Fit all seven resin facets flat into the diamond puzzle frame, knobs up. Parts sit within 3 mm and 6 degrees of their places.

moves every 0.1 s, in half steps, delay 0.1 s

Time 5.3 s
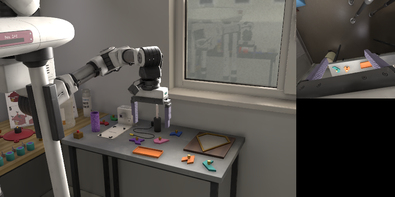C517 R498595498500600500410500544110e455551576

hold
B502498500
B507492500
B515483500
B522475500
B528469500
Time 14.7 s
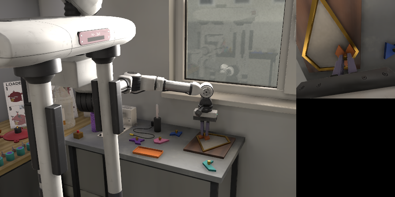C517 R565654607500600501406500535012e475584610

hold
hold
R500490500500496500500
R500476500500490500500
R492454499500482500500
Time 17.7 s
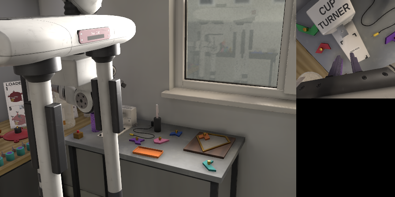C517 R440636648500600500572500431027e375572586

R443532572500446500500
R456536563502450500500
R474540550502456502500
R491542537500464502500
R504538522500472500500
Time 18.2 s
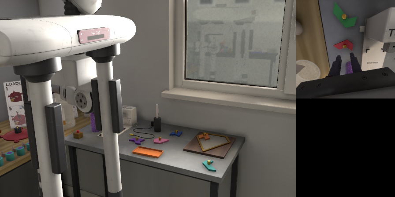C517 R426644666499600500596501473027e379577589

R511530509502478500500
R510518501502488500500
hold
R502500498500500500500
hold
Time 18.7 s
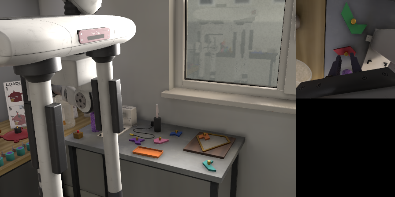C517 R427651669499600500599501490027e381580592

R500500500
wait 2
R502506500
R502512498
R502522498
R502528500
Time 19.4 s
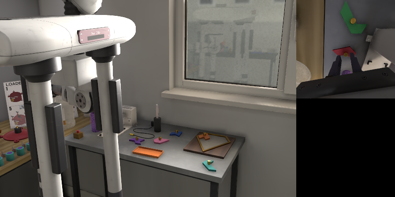C517 R428653668499600500599501489027e381581592

R502524500
R502516500
R500508500
hold
hold
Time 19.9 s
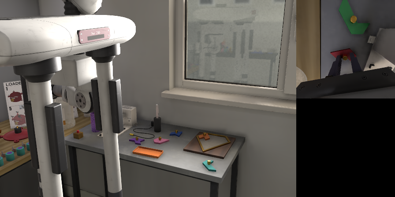C517 R428657668499600500599501489027e382583592

R500500500500500500473
hold
hold
hold
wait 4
R500486500
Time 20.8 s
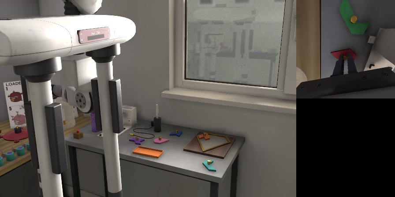C517 R428657668499600500599501489012e382583592

R500468500
R498436500
R500410500500502500500
R500394500500504500500e498454498
R500392500500504500500
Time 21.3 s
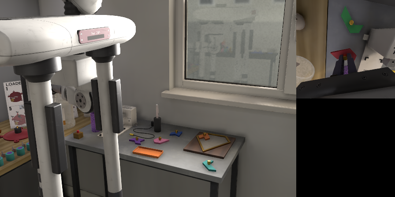C517 R428645668499600501599501489011e381577591

R502394498500506500500
R507400491500506500500
R526424472498506500500
R547452451498506500500
R565478433500508500500
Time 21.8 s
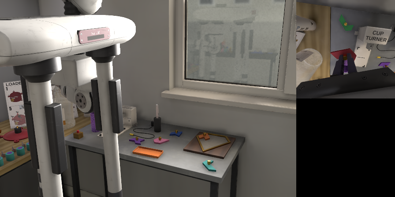C517 R432618664499600501599501483011e381565590

R579494422500508500500
R586500420498506500500
R591500421498506500500
R593500423500506500500
R593500425500506498500e528496524
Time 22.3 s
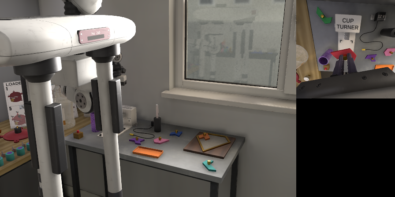C517 R453617644499600501597501477011e381561589

R595500429500506498500e532502530
R597502431498508498500e545498537
R597502433498508500500e555492540
R600500435500506500500
R600500439500506500500
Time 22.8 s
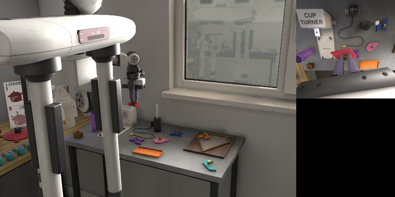C517 R479617626499600500596501471011e391559598

R602500442500506500500
R604500444500506498500
R606500444500508498500
R605500448498508500500
R607500450498506500500
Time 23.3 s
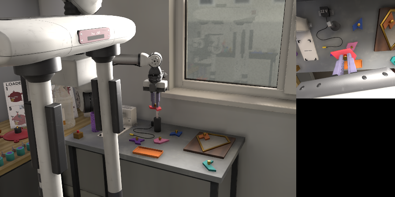C517 R507617611499600501594501465011e414556609

R609500452500506498500e610502522
R609500454502506498500e611506516
R609500456500506498500
R611500458500506500500
R611506460500508500500
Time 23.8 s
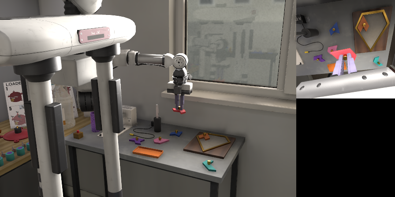C517 R535617598500600500592500460011e443556614

R612518462500508498500
R612546464500506498500
R608574466500506498500
R588592472
R565596481
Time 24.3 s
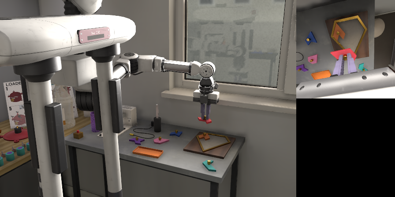C517 R564628589499600500589500455011e474561609

R535596491500502498500
R514590497
R500568502
R498540502
R498518500
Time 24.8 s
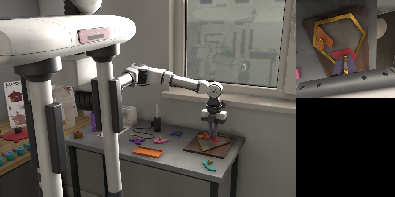C517 R571649587500600500589500454011e484574606

hold
hold
R500498502
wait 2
R502500502502500500500
hold
R502502500
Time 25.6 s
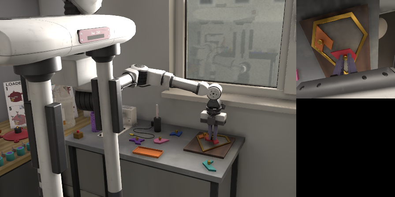C517 R571651587500600500589500454011e484575606

R500506500
R500510500
R500512500
R502512500
R502510500
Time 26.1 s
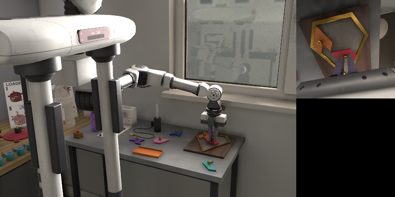C517 R571653587500600501589500454011e485576606

R500506500
hold
hold
R500500500500500500510
R500500500500500500508
hold
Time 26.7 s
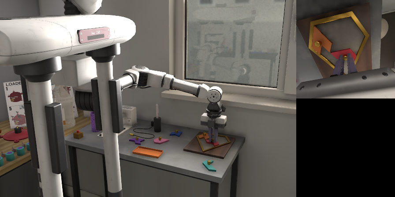C517 R571654587500600501589500454011e485576606

hold
hold
R500494500
R500486500
R500474498
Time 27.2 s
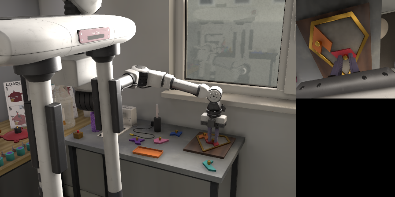C517 R571654587500600501589500454019e485576606

R498462494500500500507
R492466476500498500500
R484482449500494500500
R478494421500490502500e504498498
R473498404500488502500
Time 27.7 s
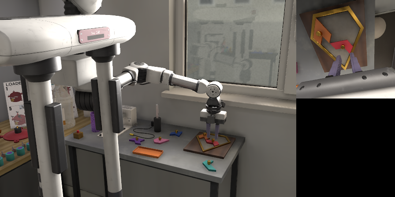C517 R569647580500600501590500456026e484572606

R470500394500488500500
R470500392498488500500
R470500394498486500500
R470500394500486500500
R473508408500488500500
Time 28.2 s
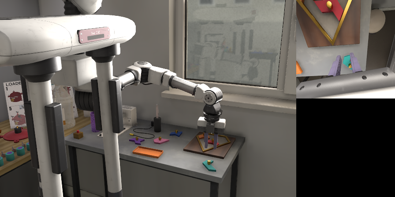C517 R562647552500600501595500467026e488571604

R479518427498492500500
R487524455
R495522480500498502500
R498516496
R500506500500500500500
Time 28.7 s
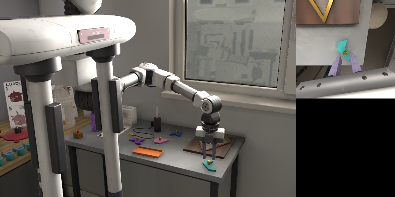C517 R558651538500600500596500472026e494573600

hold
hold
R500502500
R500512500
R502522500
R502528500
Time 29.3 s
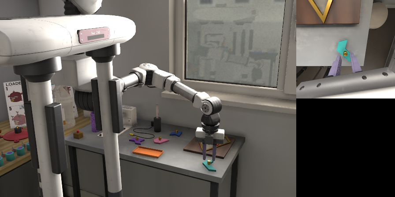C517 R558653538500600500596500472026e495573600

R500528500
hold
R500504500
hold
R500500500500500500474
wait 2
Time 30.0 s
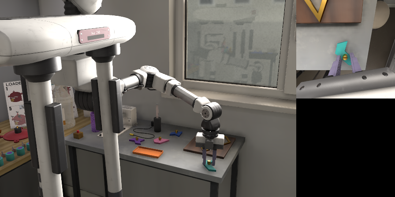C517 R558658538500600500596500472026e495576599

hold
hold
hold
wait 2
R500492500
R500478502500502500500
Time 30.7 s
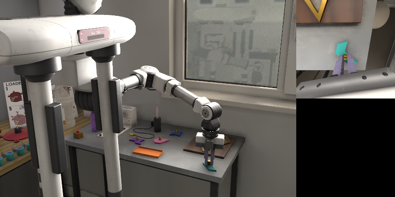C517 R558658538500600500596500472011e495576599

R503456508500510500500
R505440518500522500500
R506446530500544500500
R511460541500562500500
R514480549498572500500
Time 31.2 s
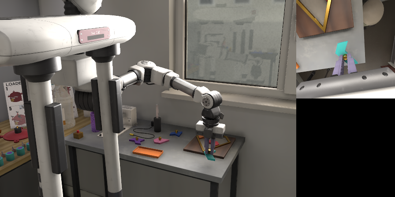C517 R559646543500600500587500451011e493570601

R514494553498578500500
R512500553500580500500
R512500553500580498500
R514500553500578498500
R514500553500578498500
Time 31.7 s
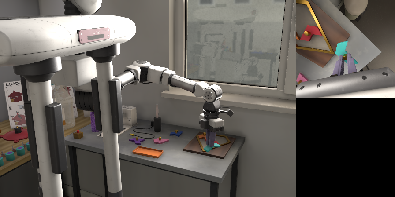C517 R562644557500600500535500406011e487570604

R514500551500578500500
R512500553500580500500
R512500553500580500500
R514500553500580500500
R514500551502578500500
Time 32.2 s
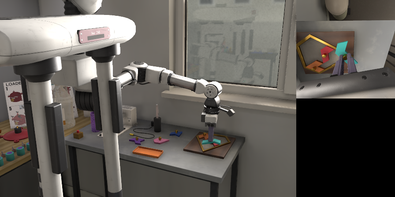C517 R566644571500600500465500406011e484572606

R514500553502578498500
R512500553500580498500
R512500553500580500500
R514500551500578500500
R514500551500578500500
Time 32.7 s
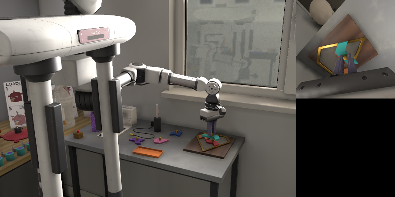C517 R569644585500600500412500453011e482573607

R512500553500580500500
R512500553500580500500
R514500553500578500500
R514500549502576498500
R511502541502562498500
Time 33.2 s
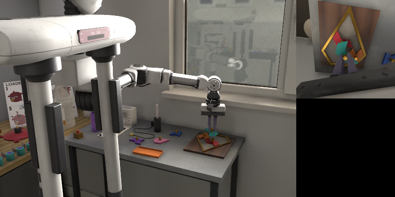C517 R572644599500600500402500521011e483575607

R506506530500546500500
R503520516500526500500
R502532506500510500500
R500530502
R500520500
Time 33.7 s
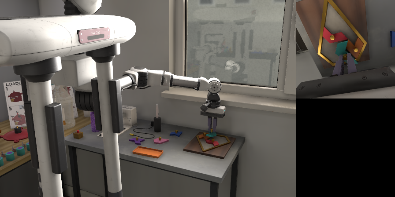C517 R574649604500600500412500548011e484578606

R500510498
hold
hold
R500500500
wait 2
R500502500
R498506500
R498510500
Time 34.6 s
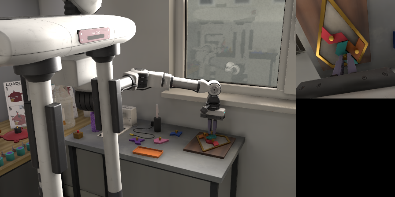C517 R574651604500600500412500548011e484579606

R498512502
R498512502
R498510500500502500500
R498506500
R500502500
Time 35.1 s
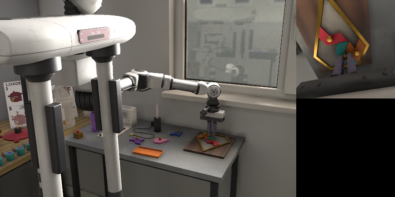C517 R573654604500600500413500549011e484581606

hold
hold
R500500500500500500510
R500500500500500500508
hold
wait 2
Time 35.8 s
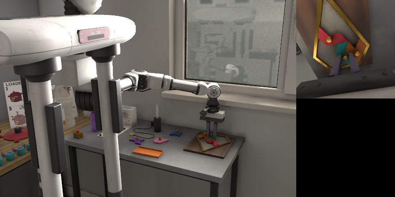C517 R573654604500600500413500549021e484581606

hold
R500492500
R500480500
R498454500500498500500
R494424502
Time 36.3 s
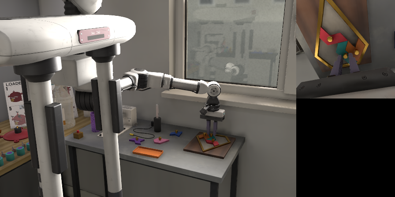C517 R573651604500600500413500549019e484580606

R476402506498490500507
R447392510496478502500
R419390516494466504500
R397390523492458505500e402448525
R386400530490452503500
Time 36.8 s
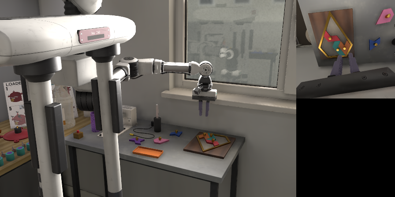C517 R560625607499600498405500532025e473567610

R384414534490450503500
R386438538490450503500
R389468542490450501500
R391490546490450499500
R393500550490450499500
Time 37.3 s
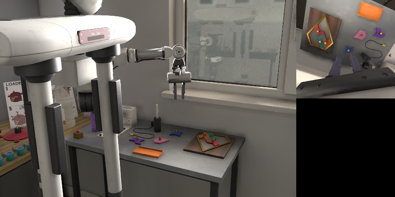C517 R531608617502599489401501487026e443558614

R396500554490450499500
R398500558492450499500
R400500559492452497500
R402500563492452497500
R407500567492450497500
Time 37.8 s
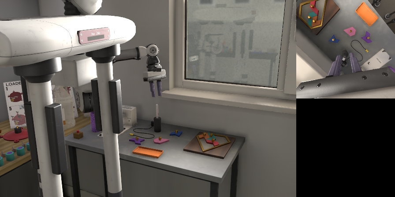C517 R503608631511598484416500445026e415560610

R409500569494450494500
R409500573496452494500
R409500575496452494500
R411500577495452492500
R413500578495450492500
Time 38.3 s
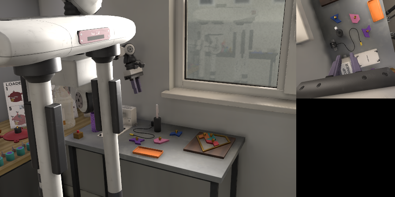C517 R479608650523596486449500414026e397563602

R414500582497450492500
R416502584497452492500
R416518584499452492500
R416546586499450492500
R418572586499452492500
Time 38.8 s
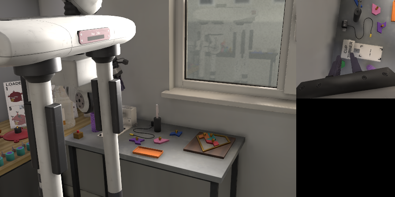C517 R456611672535594497491500400026e389566598

R426588582501454492500
R441598566502462494500
R461600543502476496500
R482600523502488500500
R497598508502496500500
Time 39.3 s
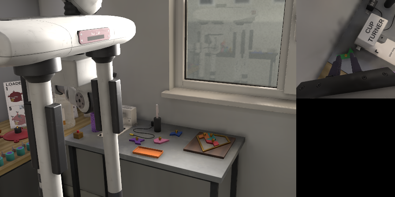C517 R440635688539591509523499403026e388579597

R502580502
R502554500
R502528500
hold
hold
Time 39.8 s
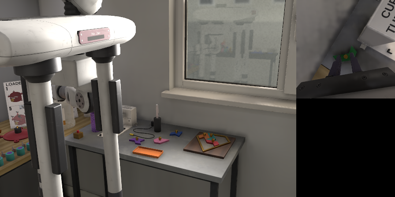C517 R440650689539591510524500403026e389588598

hold
hold
R498506500
R498512500
R498522500502500502500
R500528502
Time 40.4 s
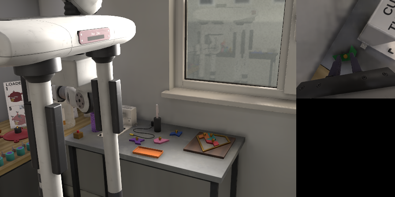C517 R440652689539591510524500403026e389589597

R500526500
R500518500
hold
hold
R500500500500500500474
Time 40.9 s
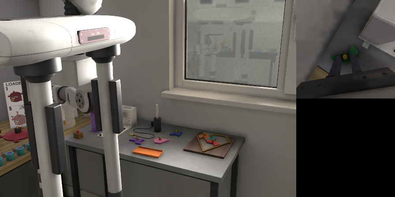C517 R440657689538592511524501403026e389592597

hold
hold
hold
hold
hold
R496488500
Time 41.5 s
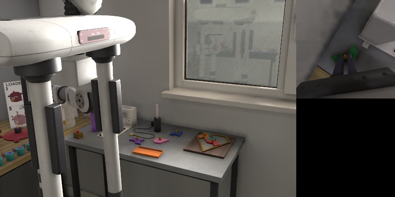C517 R440657689538592511524501403012e389592597

R490472499500502500500
R482448495500504500500
R477428490500504500500
R476408480500504500500
R480394469500506500500
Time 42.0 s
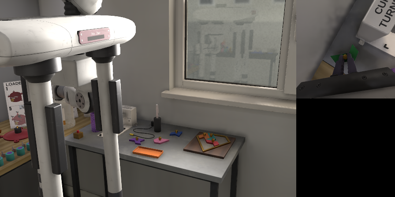C517 R436644688539592510522501402011e387587596

R491394453498506500500
R507402437498506498500e461444463
R528420420500506498500
R547438406500506500500
R563462399498506500500
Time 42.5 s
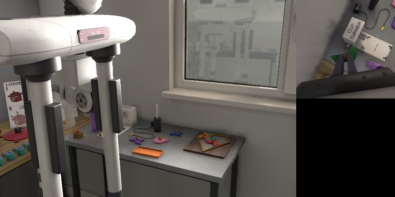C517 R438620672539591508517502402011e376573587

R573480398498506500500
R581496400498506498500
R585506402498506498500
R588514407498506498500
R590518409
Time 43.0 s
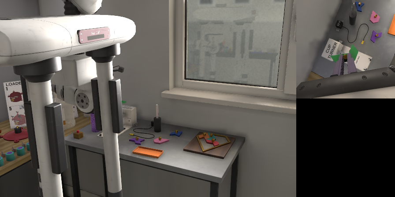C517 R457617646540592506512501401011e370568579

R594522413500504500500
R594522417500506500500
R597522421
R599520425500504498500
R603518430
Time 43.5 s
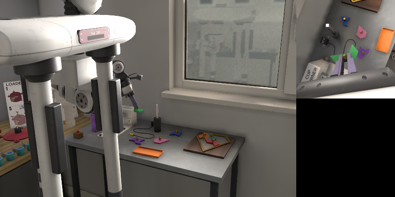C517 R482622624540592504509501400011e375565584

R606518436
R610518442498502500500
R612518446
R613516452
R615516456
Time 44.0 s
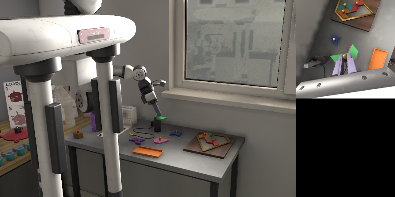C517 R511627608540592503507500400011e396562601

R617518457
R617522459
R616528462
R614534464
R608544466
